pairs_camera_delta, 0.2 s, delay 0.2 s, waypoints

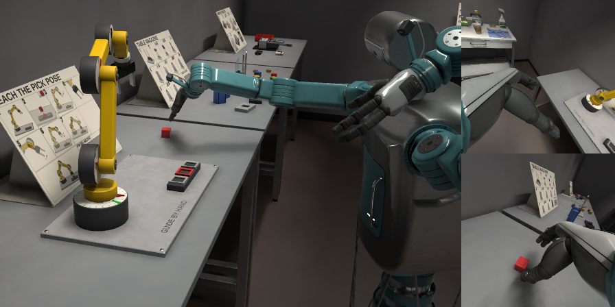R -197 -141 1703, -49 78 40, 4 -44 90, 73, tips 15 3 125, 21 91 125, 4 91 125. L 215 -66 907, -70 39 60, 39 -49 78, 96, tips 15 12 123, 21 -106 124, 4 -106 125. Base. Camera 595, 5 -93 -37

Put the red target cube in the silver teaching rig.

R: position x=-11 y=+17 z=+11 rotation rx=+0.5 ry=+0.3 rz=+0.4 grip=-1 thumb thumb_x=+0 thumb_y=+0 thumb_z=+0 index index_x=+0 index_y=+0 index_z=-1 middle middle_x=+0 middle_y=+0 middle_z=+0 | L: position x=+0 y=+0 z=+0 | base forward=+0 left=+0 turn_left=+0.0
